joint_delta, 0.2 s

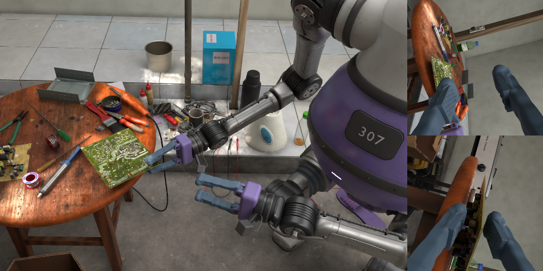R joints -24 7 17 95 -5 13 108, 428 -447 19, 97 -22 -7, 7 -2 100, 21. L joints 33 5 -69 82 42 -1 81, 470 -206 165, 42 -91 0, 0 1 100, 40. Torso joints 10. Camera 867 162 835, -53 -50 -69, -71 71 3

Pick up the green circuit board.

R500500500500500500500480 L500500500500500500500499
